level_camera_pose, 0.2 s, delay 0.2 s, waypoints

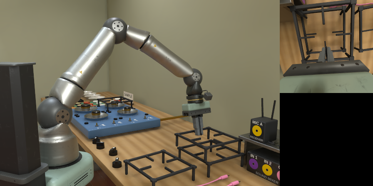R 236 346 1038, 10 98 -18, -88 0 -48, 6. Base. Camera 1307, 0 17 99, 100 1 0
R559586510510598482412500452006 B500500500

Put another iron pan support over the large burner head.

R554578514512598482416501446001 B500500501
